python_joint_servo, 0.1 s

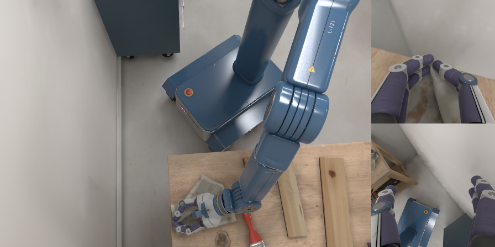R joints 167 32 126 -17 -13 69, 536 -232 1123, 48 33 -81, 40 -91 -14, 126, tips 0 -75 146, 12 74 147, -12 74 147. L joints 89 33 69 115 -46 -68, 649 420 789, 78 -25 -58, -31 -95 0, 0, tips 0 8 145, 12 -7 146, -12 -9 147. Torso joints 795. Camera 637 442 1721, -19 -26 -95, -81 59 0
right.servo_j([2.910, 0.553, 2.195, -0.304, -0.226, 1.210])
right.gripper.move(0.126)
right.move_thumb(0.000, -0.075, 0.146)
right.move_index(0.012, 0.074, 0.147)
right.move_middle(-0.012, 0.074, 0.147)
left.servo_j([1.549, 0.583, 1.211, 2.005, -0.802, -1.194])
left.gripper.move(0.000)
left.move_thumb(0.000, 0.008, 0.145)
left.move_index(0.012, -0.007, 0.146)
left.move_middle(-0.012, -0.009, 0.147)
torso.move(0.795)

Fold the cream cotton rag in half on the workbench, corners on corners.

right.servo_j([2.910, 0.554, 2.194, -0.310, -0.227, 1.215])
left.servo_j([1.587, 0.592, 1.258, 2.037, -0.780, -1.245])
left.gripper.move(0.040)
left.move_thumb(0.000, 0.030, 0.145)
left.move_index(0.012, -0.028, 0.147)
left.move_middle(-0.012, -0.029, 0.146)
